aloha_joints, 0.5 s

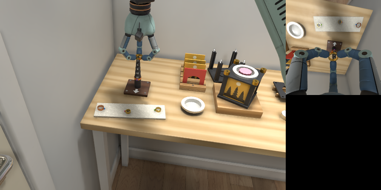R joints 3 31 83 0 57 -31, 553 -31 172, 1 0 -100, 88 47 0, 22, tips 0 -20 132, 17 9 132, -16 9 132. Torso joints 268. Base. Camera -27 324 546, 66 -43 -61, -52 -85 3
[0.055, 0.549, 1.445, 0.007, 0.999, -0.545, 0.16, 0.000, -0.020, 0.132, 0.017, 0.009, 0.132, -0.016, 0.009, 0.132, 0.268, 0.000, 0.000, 0.000]

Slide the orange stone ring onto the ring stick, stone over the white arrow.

[0.098, 0.705, 1.136, 0.010, 1.151, -0.224, 0.14, 0.000, -0.020, 0.132, 0.015, 0.009, 0.132, -0.015, 0.009, 0.131, 0.268, 0.000, 0.000, 0.000]
